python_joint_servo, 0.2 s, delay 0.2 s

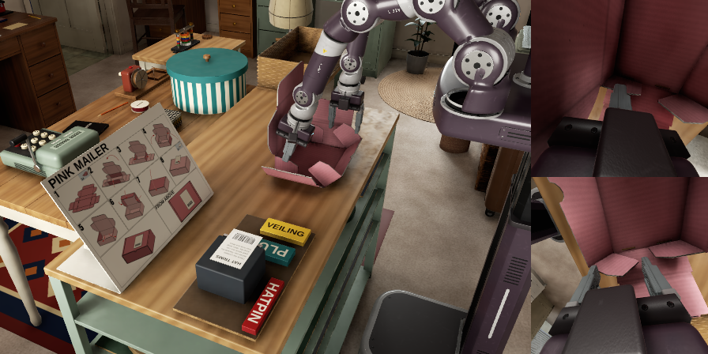R joints -11 58 15 100 -1 7 -80, 421 -122 945, 1 0 -100, 100 2 1, 76. L joints -8 46 50 62 1 7 -81, 519 123 942, 26 -4 -96, -96 -3 -26, 0. Torso joints 910. Base. Camera 57 1255 1689, 35 -75 -56, -91 -42 0
right.servo_j([-0.185, 1.006, 0.264, 1.745, -0.010, 0.118, -1.394])
right.gripper.move(0.076)
left.servo_j([-0.141, 0.800, 0.869, 1.080, 0.014, 0.122, -1.420])
left.gripper.move(0.000)
torso.move(0.910)
base.move(0.000, 0.000, 0.000)

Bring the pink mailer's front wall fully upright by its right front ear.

right.servo_j([-0.164, 1.113, 0.179, 1.543, 0.000, 0.299, -1.426])
left.servo_j([-0.139, 0.825, 0.863, 1.062, 0.014, 0.124, -1.422])
